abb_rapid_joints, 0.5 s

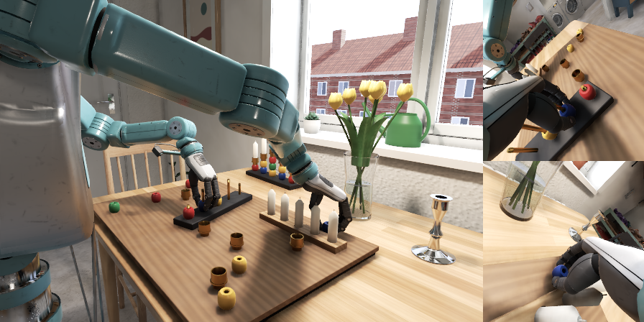R joints 76 24 -97 59 41 -70 103, 628 -272 42, 0 0 -100, 65 -76 0, 21, tips 16 29 123, 24 65 125, 6 65 125. L joints 46 21 -59 93 60 -64 -27, 438 4 64, -1 0 -100, -18 98 0, 23, tips 15 -28 124, 24 -66 125, 7 -66 125. Torso joints 303. Base. Camera 19 -706 374, 60 77 -23, 79 -62 0
T_ROB_R: MoveAbsJ [75.9,23.8,-97.2,58.6,41.1,-70.1,103.0], vmax, fine, tool0;
T_ROB_R: g_MoveTo 20.8;
T_ROB_R: Set_thumb [15.7,29.4,123.5];
T_ROB_R: Set_index [23.9,64.9,124.8];
T_ROB_R: Set_middle [5.5,65.5,124.8];
T_ROB_L: MoveAbsJ [46.3,21.0,-58.7,92.9,59.7,-64.0,-27.4], vmax, fine, tool0;
T_ROB_L: g_MoveTo 22.7;
T_ROB_L: Set_thumb [15.2,-28.2,123.9];
T_ROB_L: Set_index [23.7,-66.0,125.2];
T_ROB_L: Set_middle [6.5,-65.7,125.0];
Set_torso [303.4];
Set_base [0.0,0.0,0.0];

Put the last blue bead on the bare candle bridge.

T_ROB_R: MoveAbsJ [77.9,26.0,-96.0,63.3,41.6,-73.4,102.5], vmax, fine, tool0;
T_ROB_R: g_MoveTo 7.8;
T_ROB_R: Set_thumb [15.5,32.0,122.9];
T_ROB_R: Set_index [23.4,61.9,124.8];
T_ROB_R: Set_middle [5.9,62.5,123.9];
T_ROB_L: MoveAbsJ [46.2,21.0,-58.8,92.6,59.7,-63.7,-27.5], vmax, fine, tool0;
T_ROB_L: g_MoveTo 7.7;
T_ROB_L: Set_thumb [15.2,-33.0,123.0];
T_ROB_L: Set_index [22.9,-62.6,124.4];
T_ROB_L: Set_middle [6.5,-63.5,124.0];
Set_base [-0.1,0.0,0.0];
